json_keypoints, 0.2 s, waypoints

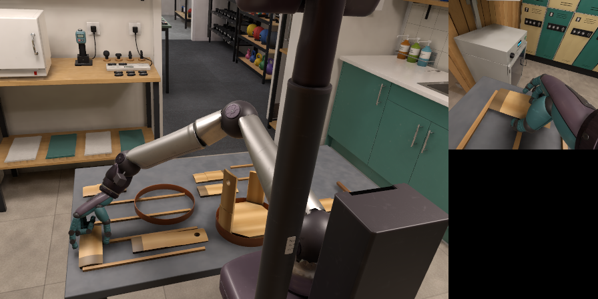R 389 462 25, -49 2 -87, 1 100 3, 43, tips 15 7 124, 15 86 125, 6 43 74, -10 40 66, -21 39 59. Base. Camera -414 386 729, 83 -30 -47, -30 -95 7
{"arm": {"points": [447.1, 459.2, 129.8, 388.7, 430.6, 24.2, 389.0, 493.7, 25.8], "thumb": [14.7, 6.8, 124.0], "index": [15.0, 86.3, 125.2], "middle": [6.3, 43.5, 74.0], "ring": [-9.6, 40.2, 66.3], "little": [-21.4, 38.9, 59.4]}, "base": [0.0, 0.0, 0.000]}

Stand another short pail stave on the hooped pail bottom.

{"arm": {"points": [446.9, 458.9, 124.1, 388.7, 433.6, 18.4, 389.0, 490.2, 19.8], "thumb": [14.7, 11.8, 124.0], "index": [15.0, 80.3, 125.1], "middle": [6.4, 43.5, 74.1], "ring": [-9.7, 40.1, 65.9], "little": [-20.9, 39.2, 59.4]}, "base": [0.1, -0.2, 0.000]}
